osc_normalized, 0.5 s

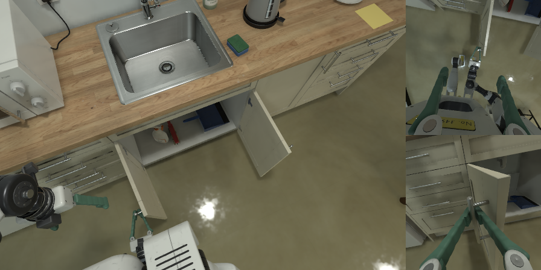R 372 -106 468, 97 -6 -23, -7 -100 0, 2. L 363 -69 928, -8 0 -100, 0 -100 0, 124. Camera 202 -369 1571, 34 -15 -93, -40 -92 0

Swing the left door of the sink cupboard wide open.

[-0.001, 0.120, 0.003, 0.001, 0.009, 0.013, 0.67, 0.000, 0.000, 0.000, 0.000, 0.000, 0.000, -1.00]
